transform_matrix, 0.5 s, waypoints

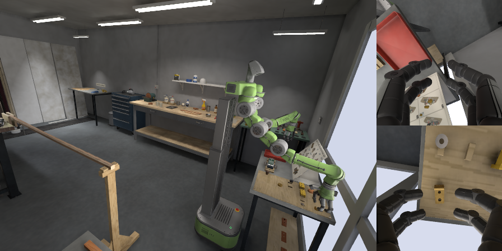R 643 -284 26, 0 0 -100, -19 98 1, 47, tips 19 -31 131, 18 31 131, -18 31 131, -18 -31 130. L 441 475 176, 0 0 -100, 54 84 0, 26, tips 18 21 146, 18 -21 147, -18 -21 147, -18 21 147. Base. Camera 278 -1432 766, -44 84 -32, 87 49 8
right matrix: -0.982 -0.189 -0.002 0.643 -0.189 0.982 0.005 -0.284 0.001 0.005 -1.000 0.026; gripper: 0.047; thumb: 0.019 -0.031 0.131; index: 0.018 0.031 0.131; middle: -0.018 0.031 0.131; ring: -0.018 -0.031 0.130
left matrix: -0.839 0.545 -0.003 0.441 0.545 0.839 -0.003 0.475 0.001 -0.004 -1.000 0.176; gripper: 0.026; thumb: 0.018 0.021 0.146; index: 0.018 -0.021 0.147; middle: -0.018 -0.021 0.147; ring: -0.018 0.021 0.147
base: 0.000 0.000 0.000

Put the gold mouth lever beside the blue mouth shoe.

right matrix: -0.979 -0.205 -0.003 0.644 -0.205 0.979 0.000 -0.284 0.003 0.000 -1.000 0.024; gripper: 0.045; thumb: 0.019 -0.029 0.131; index: 0.018 0.029 0.131; middle: -0.018 0.028 0.131; ring: -0.018 -0.028 0.130
left matrix: -0.839 0.545 -0.004 0.441 0.545 0.839 -0.003 0.476 0.002 -0.004 -1.000 0.176
base: 0.000 0.000 0.001
